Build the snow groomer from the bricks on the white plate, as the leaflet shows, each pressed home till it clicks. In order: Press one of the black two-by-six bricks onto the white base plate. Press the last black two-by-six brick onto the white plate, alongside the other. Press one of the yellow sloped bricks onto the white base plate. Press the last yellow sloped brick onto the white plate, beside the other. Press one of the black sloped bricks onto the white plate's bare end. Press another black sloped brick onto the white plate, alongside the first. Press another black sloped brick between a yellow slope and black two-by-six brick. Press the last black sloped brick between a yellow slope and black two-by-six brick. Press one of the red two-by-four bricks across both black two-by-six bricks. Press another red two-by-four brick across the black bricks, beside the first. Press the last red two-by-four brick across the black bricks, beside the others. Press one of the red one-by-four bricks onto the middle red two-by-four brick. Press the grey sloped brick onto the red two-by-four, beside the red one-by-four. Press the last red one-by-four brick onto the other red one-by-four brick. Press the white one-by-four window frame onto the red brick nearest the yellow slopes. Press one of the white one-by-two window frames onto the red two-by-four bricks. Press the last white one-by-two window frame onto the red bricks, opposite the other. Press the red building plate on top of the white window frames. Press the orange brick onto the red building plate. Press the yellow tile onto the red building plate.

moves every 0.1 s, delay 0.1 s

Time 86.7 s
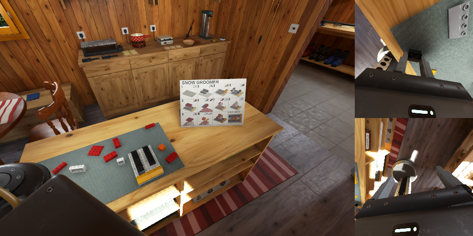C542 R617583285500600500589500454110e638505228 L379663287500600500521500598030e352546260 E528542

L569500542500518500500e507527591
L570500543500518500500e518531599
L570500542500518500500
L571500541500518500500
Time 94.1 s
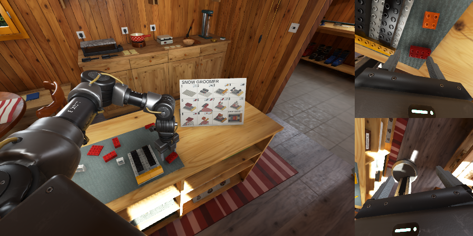C542 R617582285500600500589500454110e638505227 L492661357500600500570500572068e437566356 E528542

L504500503
hold
L500500500500500500500
hold
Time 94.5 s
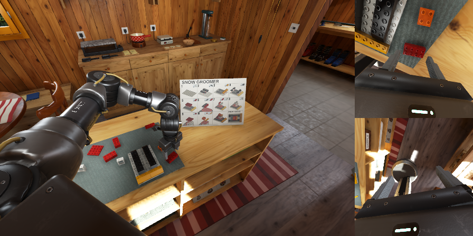C542 R617582285500600500589500454110e638505227 L493661358500600500569500573068e438566357 E528542

L500504500500500500505
L500511502
L500518502
L501519502
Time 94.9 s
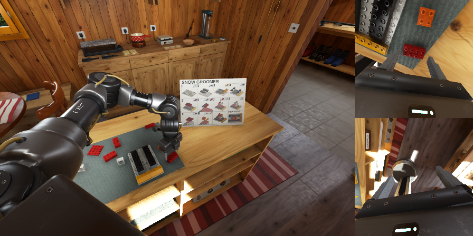C542 R617582285500600500589500454110e638505227 L493664358500600500569500573073e439569357 E528542

L500517500
L500514500
L500511499
L500507500
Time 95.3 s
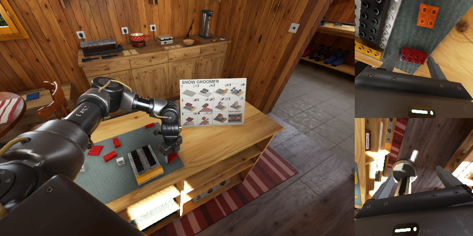C542 R617582285500600500589500454110e638505227 L493670358500600500569500573073e440573356 E528542

hold
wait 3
L500500500500500500479
hold
hold
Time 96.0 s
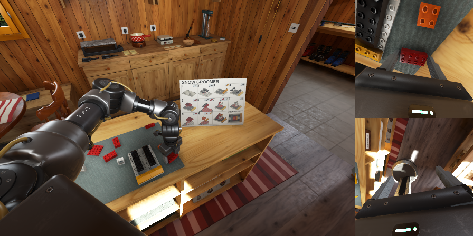C542 R617582285500600500589500454110e638505227 L493671358500600500569500573073e440573356 E528542

hold
hold
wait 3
L494492497500502500500
L486484495500504500500
